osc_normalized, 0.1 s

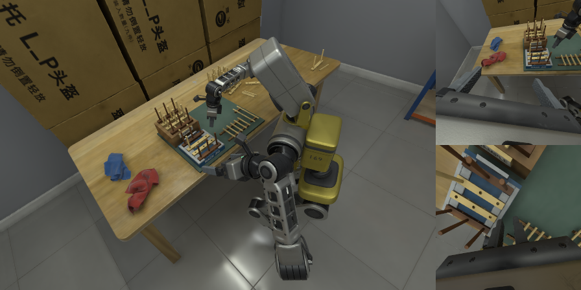R 458 -24 130, 18 8 -98, 39 -92 0, 20. L 205 335 347, 85 -16 -50, -37 -86 -36, 110. Base. Camera -46 695 912, 38 -56 -74, -89 -43 -13

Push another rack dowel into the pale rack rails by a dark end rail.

[-0.015, -0.033, -0.025, -0.026, 0.085, -0.077, 0.63, 0.000, 0.000, 0.000, 0.000, 0.000, 0.000, -1.00, 0.000, 0.000, 0.000]
